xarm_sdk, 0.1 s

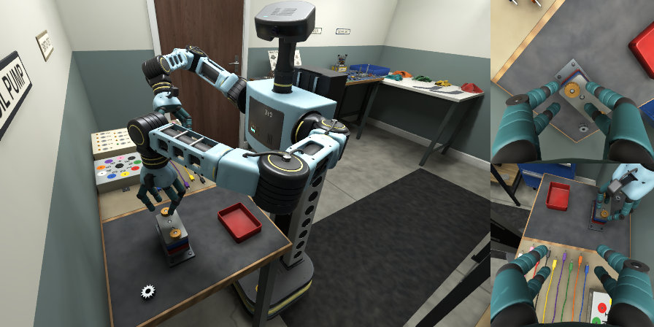R 406 -112 210, -1 58 -82, 97 19 12, 69, tips 19 -43 131, 19 43 131, -19 43 131, -19 -43 131. L 508 89 107, 0 0 -100, -74 67 0, 37, tips 19 27 131, 19 -26 131, -19 -26 131, -19 27 131. Base. Camera 570 584 546, -45 -71 -54, -86 51 5
right.set_servo_cartesian([406.4, -111.7, 209.8, 171.4, -34.4, 105.7])
right.set_gripper_position(526)
right.move_thumb(18.6, -42.6, 131.2)
right.move_index(18.6, 42.7, 131.5)
right.move_middle(-18.6, 42.7, 131.5)
right.move_ring(-18.6, -42.7, 131.5)
left.set_servo_cartesian([508.0, 89.0, 107.3, 180.0, 0.2, -131.9])
left.set_gripper_position(280)
left.move_thumb(18.6, 26.6, 131.4)
left.move_index(18.6, -26.5, 131.3)
left.move_middle(-18.6, -26.5, 131.3)
left.move_ring(-18.6, 26.7, 131.3)
base.move(0.0, 0.0, 0.0)

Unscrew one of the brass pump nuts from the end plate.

right.set_servo_cartesian([406.5, -111.7, 209.8, 171.4, -34.4, 105.7])
right.set_gripper_position(529)
right.move_thumb(18.6, -42.9, 131.2)
right.move_index(18.6, 43.1, 131.5)
right.move_middle(-18.6, 43.1, 131.5)
right.move_ring(-18.6, -43.1, 131.5)
left.set_servo_cartesian([508.0, 89.5, 84.2, 179.9, 0.2, -138.4])
left.set_gripper_position(203)
left.move_thumb(18.6, 20.4, 131.4)
left.move_index(18.6, -20.9, 131.3)
left.move_middle(-18.6, -20.9, 131.3)
left.move_ring(-18.6, 21.0, 131.3)
base.move(-0.1, 0.0, 0.0)
